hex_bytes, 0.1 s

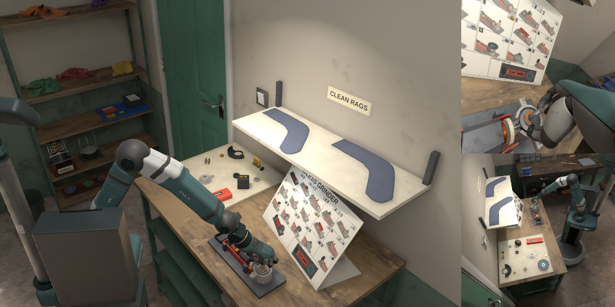R 86 1054 938, 4 99 13, 95 0 -32, 6, tips 18 32 106, 18 62 107, 6 43 73. Base. Camera 1139, -1 54 84, 100 2 0

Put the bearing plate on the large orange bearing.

8038007E5800800800EFC800800800800800800800800800800800800
